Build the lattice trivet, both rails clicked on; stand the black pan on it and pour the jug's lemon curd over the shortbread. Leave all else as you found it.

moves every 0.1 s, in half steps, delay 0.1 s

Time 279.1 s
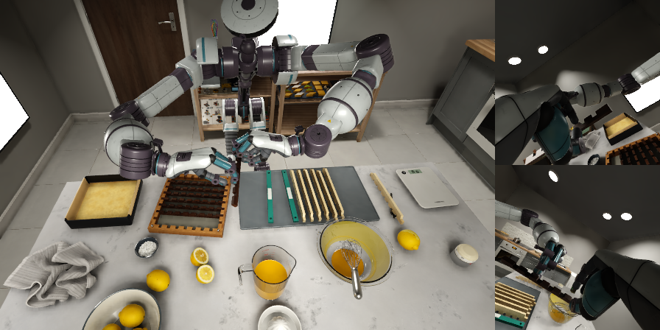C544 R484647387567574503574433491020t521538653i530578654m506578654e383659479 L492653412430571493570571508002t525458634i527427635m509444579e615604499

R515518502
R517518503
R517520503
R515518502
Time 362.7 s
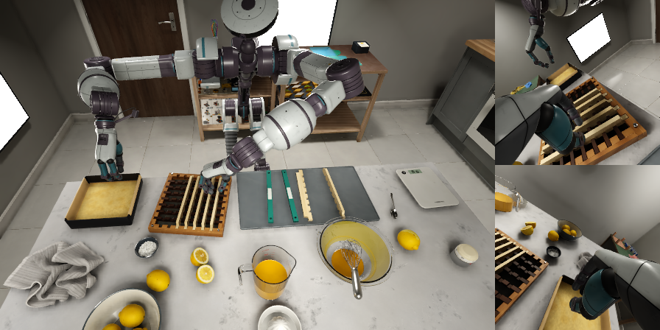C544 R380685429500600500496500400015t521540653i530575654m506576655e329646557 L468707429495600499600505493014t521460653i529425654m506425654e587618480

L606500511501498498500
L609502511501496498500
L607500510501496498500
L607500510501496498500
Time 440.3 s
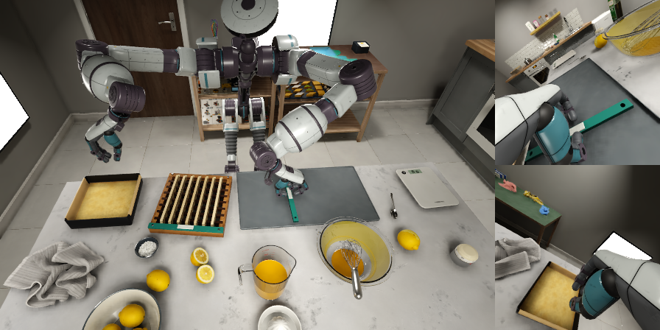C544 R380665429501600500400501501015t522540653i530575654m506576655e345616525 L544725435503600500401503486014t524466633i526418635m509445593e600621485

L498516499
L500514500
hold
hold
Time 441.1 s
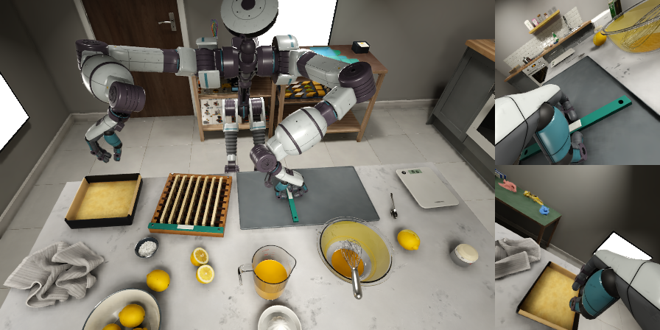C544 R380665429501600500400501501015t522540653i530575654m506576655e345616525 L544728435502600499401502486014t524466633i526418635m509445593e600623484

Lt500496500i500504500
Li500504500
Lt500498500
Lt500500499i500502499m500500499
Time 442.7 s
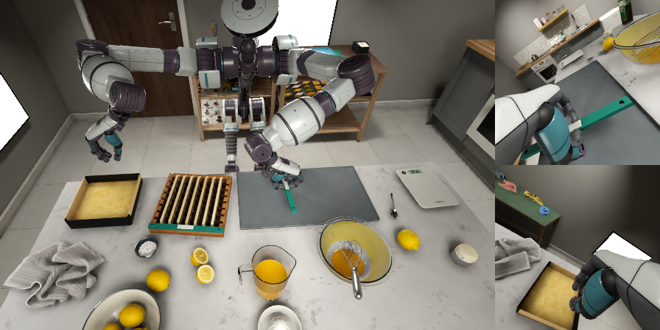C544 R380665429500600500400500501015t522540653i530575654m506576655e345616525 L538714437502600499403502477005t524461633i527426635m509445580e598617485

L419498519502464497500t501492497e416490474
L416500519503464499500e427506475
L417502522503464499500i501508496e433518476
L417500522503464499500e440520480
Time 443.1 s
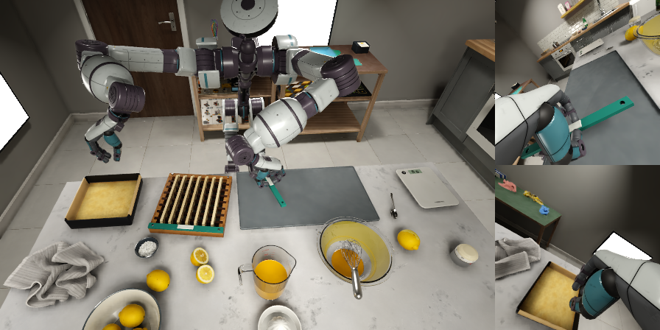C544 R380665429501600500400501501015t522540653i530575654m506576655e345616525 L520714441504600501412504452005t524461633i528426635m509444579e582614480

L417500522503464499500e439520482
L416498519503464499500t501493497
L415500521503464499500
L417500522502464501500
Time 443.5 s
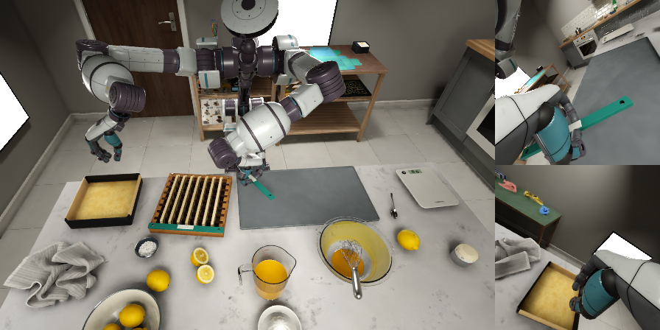C544 R380665429500600500400500501015t522540653i530575654m506576655e345616524 L502714446504600504428506431006t524461633i527426635m509444579e568618476

L417500522502464501500
L418500520502462501500
L418502520502462501500e455514495
Re500500500 L418502520502464501500e463532493
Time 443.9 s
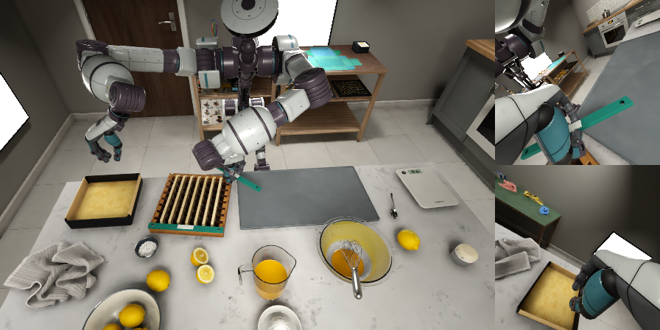C544 R380665429500600500400500501015t522540653i530575654m506576655e345616525 L484714451503600506450507414006t524461633i527426635m509444579e557623474

L415500521502464501500e479566488
L418500520502464501500e489592487
L420502519502464501500e487590490
L422502520502466501500e484580496
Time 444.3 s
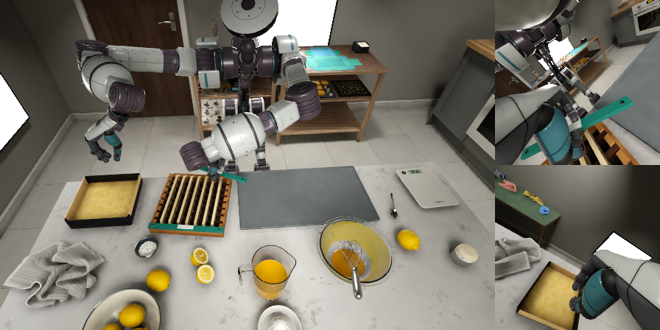C544 R380665429501600500400501501015t522540653i530575654m506576655e345616525 L466714456502600508474508404006t524461633i527426635m509444579e551635472

L430502518501470503500e483568497
L442502513501474503500e487556499
L463504509501482503500e493534501
L478506506501490503500
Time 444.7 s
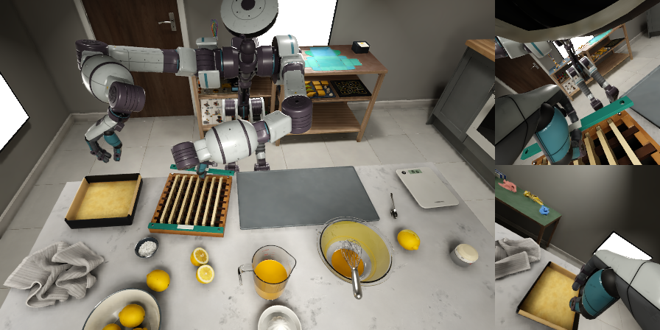C544 R380665429501600500400501501015t522540653i530575654m506576655e345616525 L452714460500600509495509401006t524461633i527426635m509444579e546649471

L490502501499494502500
hold
hold
hold
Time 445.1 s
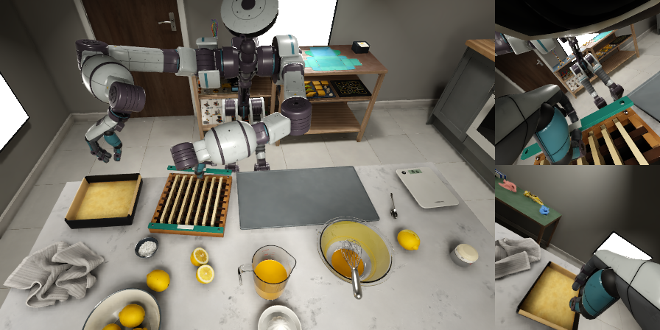C544 R380665429501600500400501501015t522540653i530575654m506576655e345616525 L450715460499600509499509400006t524461633i527426635m509444579e546651471

L501510498497498501500
L501520498493496501500
L501522498
L500514500
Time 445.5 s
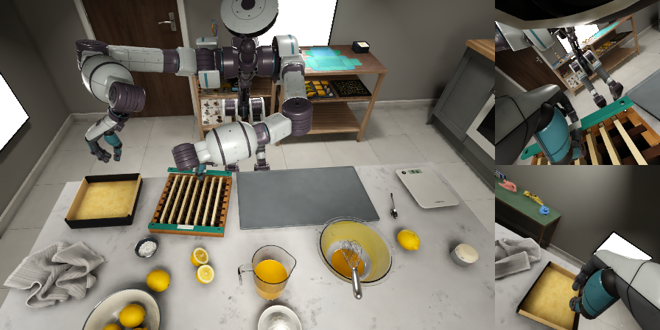C544 R380665429501600500400501501015t522540653i530575654m506576655e345616525 L450717460499600506500506400006t524461633i527426635m509444579e547651471

L498512499e502514501
L498510499e502520501
Le502516501
Lt502493498
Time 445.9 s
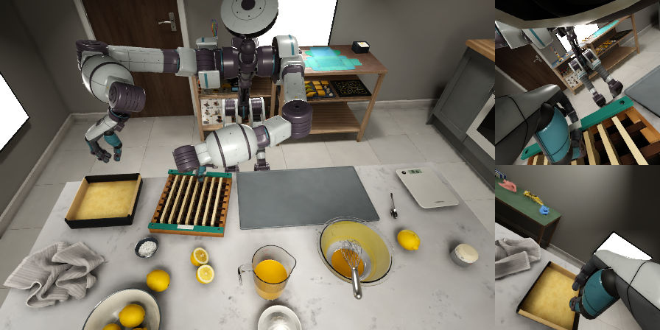C544 R380665429501600500400501501015t522540653i530575654m506576655e345616525 L450720460499600506501506400006t524461633i527426635m509444579e547654471

hold
hold
L500502500499500497500
L499502502
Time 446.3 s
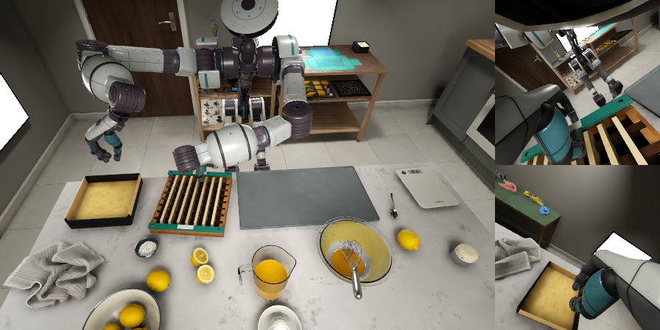C544 R380665429501600500400501501015t522540653i530575654m506576655e345616525 L450720460499600506501506400006t525461633i527426635m509444579e547655471

L499504502
L502506501
L502508501
L500510500
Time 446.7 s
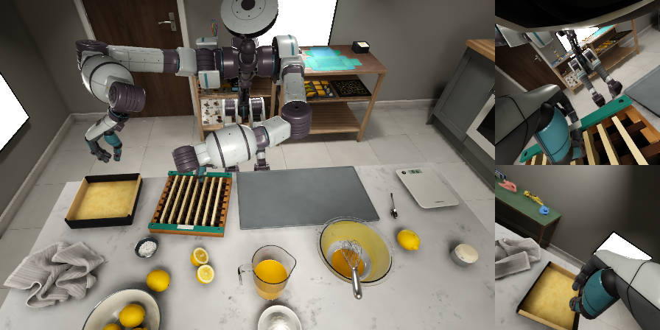C544 R380665429501600500400501501015t522540653i530575654m506576655e345616525 L450721460500600506501506400006t525461633i527426635m509444579e546655471

hold
L501508498t501492498i501509496
L501508498t501491497i501510495
hold
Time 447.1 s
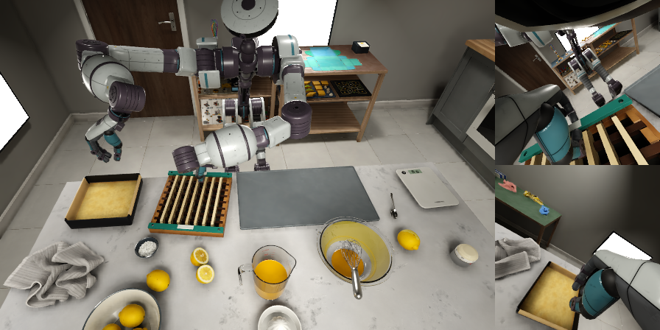C544 R380665429501600500400501501015t522540653i530575654m506576655e345616525 L450721460500600506501506400006t525461632i527426635m509444579e546655471

Li502510495
L501502498t501490498
L501498498
L501494498i502511494
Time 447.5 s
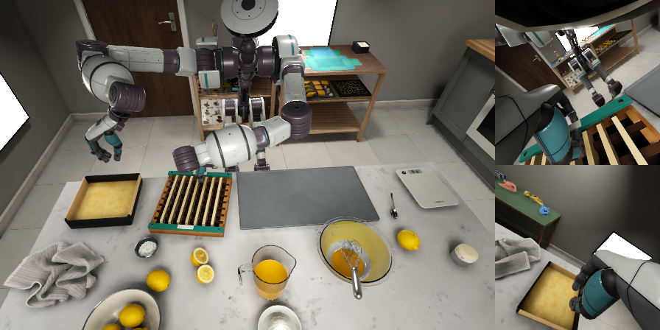C544 R380665429501600500400501501015t522540653i530575654m506576655e345616525 L450721460500600506501506400005t525461633i527426635m509444579e546655471

L500492500t502491497
L500492500i502510495
Lt501492497i502509495
hold
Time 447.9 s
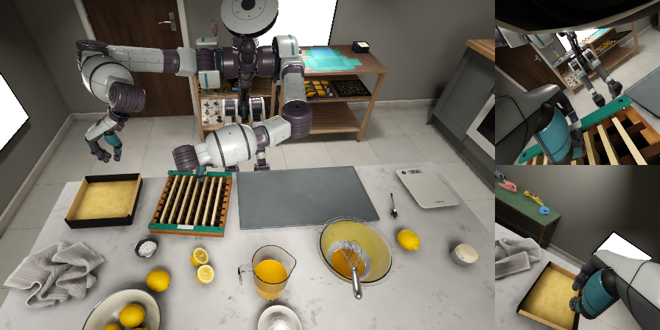C544 R380665429501600500400501501015t522540653i530575654m506576655e345616525 L450720460500600506501506400005t525461633i527426635m509444579e547654471

hold
L497502501501504498500
L497504501499508497500
L497506501499508497500
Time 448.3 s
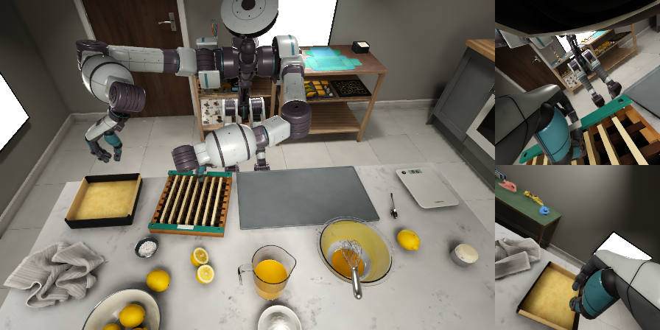C544 R380665429501600500400501501015t522540653i530575654m506576655e345616525 L450720460501600506499506400006t525461633i527426635m509444579e546654471

L497506501
L499510502
L500510500
L500508500
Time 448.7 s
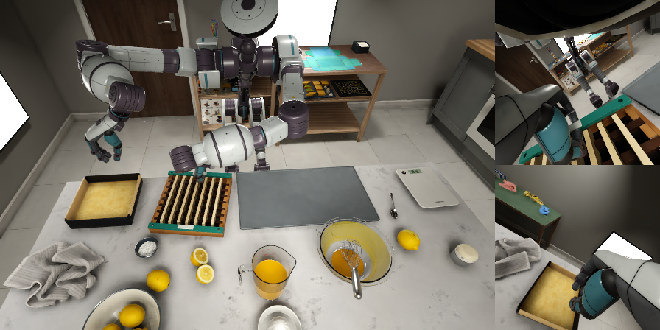C544 R380665429501600500400501501015t522540653i530575654m506576655e345616525 L450721460502600505496505400006t525461633i527426635m509444579e544655471

hold
hold
hold
L498506499
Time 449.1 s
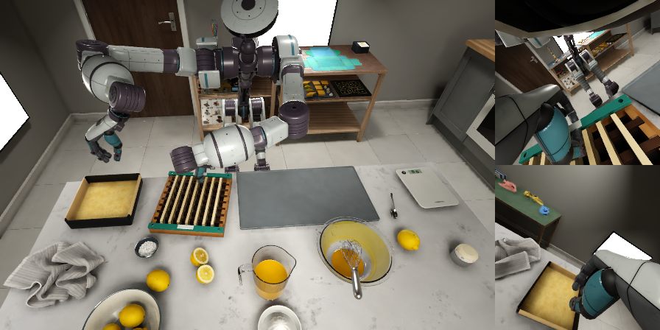C544 R380665429501600500400501501015t522540653i530575654m506576655e345616525 L450722460502600505497505400006t526461633i527426635m509444579e544655471

L498510499
hold
hold
Lt500494498i501507497
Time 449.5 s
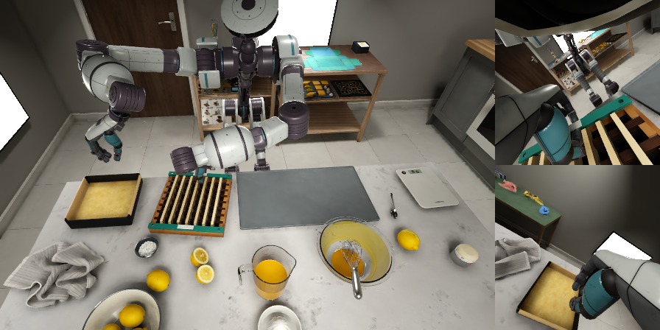C544 R380665429501600500400501501015t522540653i530575654m506576655e345616525 L450723460502600505497505400006t526461633i527426635m509444579e544656471

Lt500498499i500503499
Lt500501500i500499500
hold
Lt500501500i500499500
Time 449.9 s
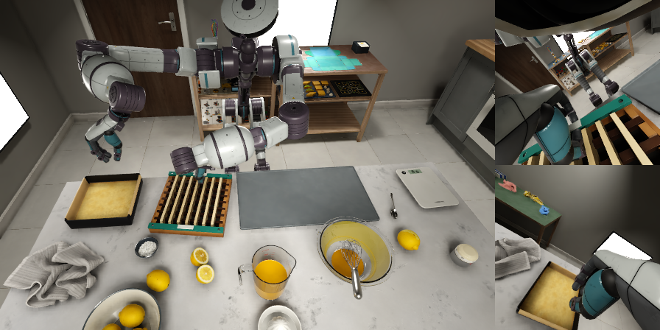C544 R380665429501600500400501501015t522540653i530575654m506576655e345616525 L450723460502600505497505400007t526462633i527425635m509444579e544656471

Li500499500
Lt499503500i500497500
Lt499504501i500497500
Lt499504500
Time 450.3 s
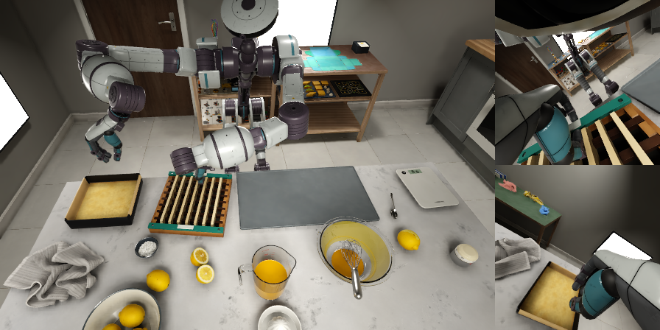C544 R380665429501600500400501501015t522540653i530575654m506576655e345616525 L450723460502600505496505400010t527464633i527423635m509444579e544656471

hold
L500500500t498503500
L500490500
L500478500
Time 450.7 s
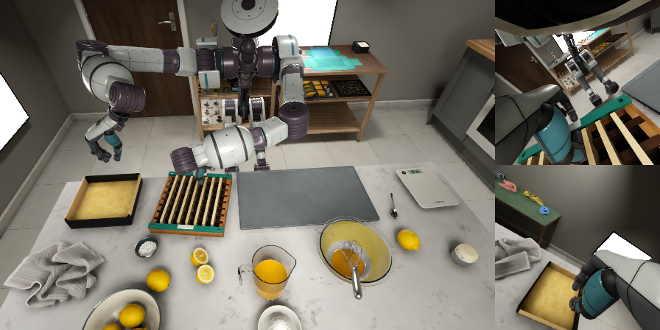C544 R380665429501600500400501501015t522540653i530575654m506576655e345616525 L450723460502600505496505400014t526467633i527421635m509444579e544656472

L498466499
L499464502t499499500
L499476502t499497500i499499500m500501506
L500492500i499498500m500500507
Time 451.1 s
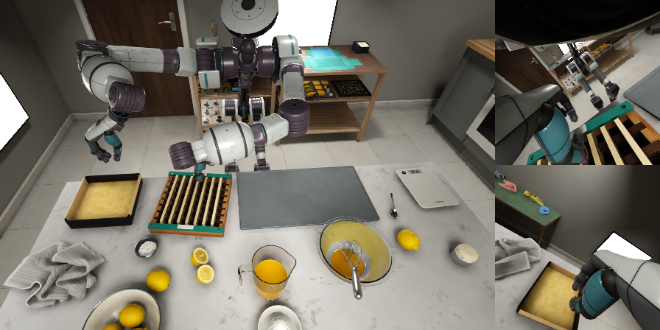C544 R380665429501600500400501501015t522540653i530575654m506576655e345616525 L450716460502600505496505400015t525467633i527421635m509444579e544653471

Lm500500507
Lt500499500m500500507
Lm500501506
Lm500501505e496468500
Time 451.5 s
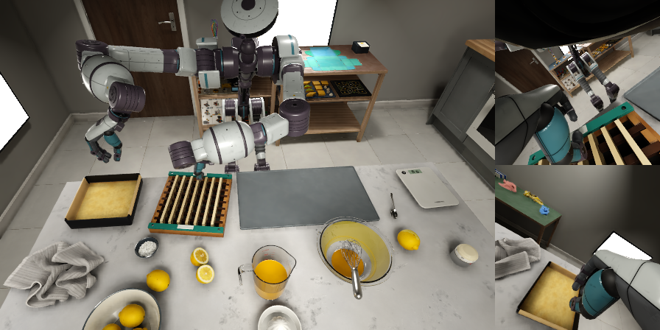C544 R380665429501600500400501501015t522540653i530575654m506576655e345616525 L450716460502600506496506400013t524465633i526419635m509445589e544652471

Le495440502
Le489428503
Le484432505
L500500500e480432507
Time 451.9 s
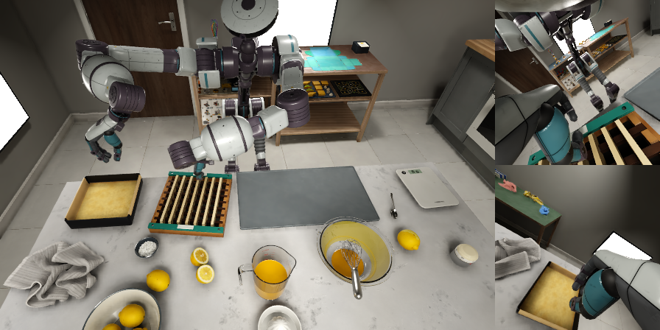C544 R380665429501600500400501501015t522540653i530575654m506576655e345616525 L450716460502600505496505400012t524465633i526419635m509446593e543642472

Le478430511
Le474432513
Re500498500 Le471436516
L500498500500498500500e470438517
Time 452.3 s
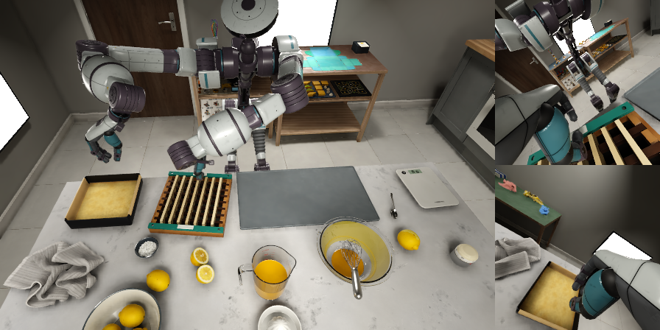C544 R380665429501600500400501501015t522540653i530575654m506576655e345616524 L450716460502600505496505400012t524465633i526419635m509446593e538628474

Le466442520
Le462442522
Le457446524
Le454452525
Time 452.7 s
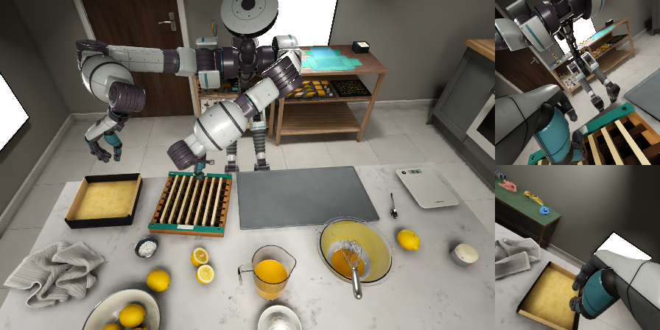C544 R380665429501600500400501501015t522540653i530575654m506576655e345616525 L450716460502600505497505400012t524465633i526419635m509446593e530615478

Le453456526
L500498500500498500500e469470519
L500498500500496500500e497490505
L501496498500490500500e520504493
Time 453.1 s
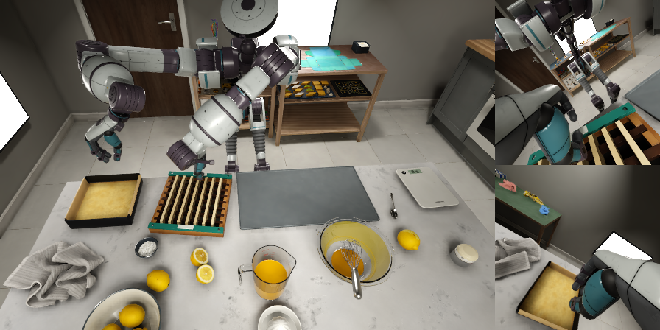C544 R380665429501600500400501501015t522540653i530575654m506576655e345616524 L450716460502600505498505400012t524465633i526419635m509446593e522606483

L503498499500482500500e538514485
L503500499500474500500e551516483
L501500498500468500500e558518482
L500498500500464500500e565520482
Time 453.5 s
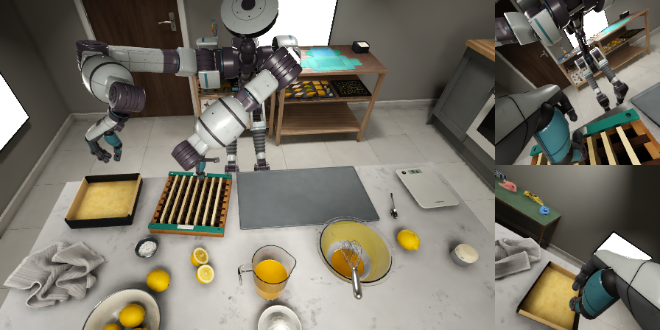C544 R380665429501600500400501501015t522540653i530575654m506576655e345616525 L450715460501600505513505401012t524465633i526419635m509446593e528608480

L502500501500462500500e570524482
L502500501500462500500e572528483
L501500498500462500500e571532485
L501498498500462500500e570528489
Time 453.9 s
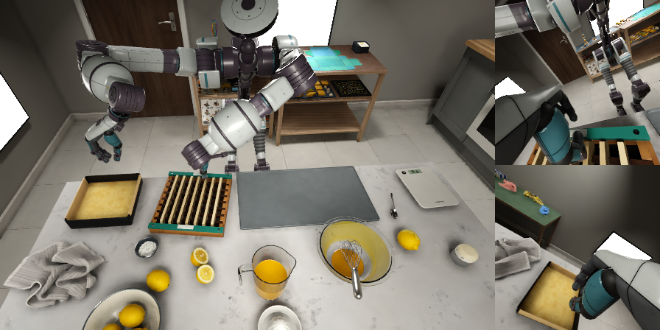C544 R380665429501600500400501501015t522540653i530575654m506576655e345616525 L450715460501600505539505408012t524465633i526419635m509446593e542613477

L502500501500462500500
L502500501500462500500e546492503
L500500500500460500500
L500500500500460500500
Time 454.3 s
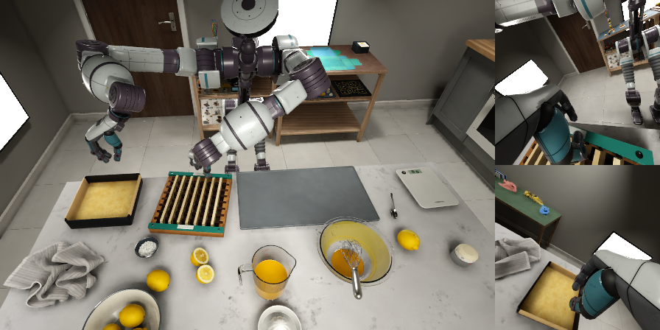C544 R380665429501600500400501501015t522540653i530575654m506576655e345616525 L450715460500600505564504423012t524465633i526419635m509446593e554615476

L503500499498462499500e543490506
L502500501498464499500e544498504
L502500501500462500500
L500500500500462500500
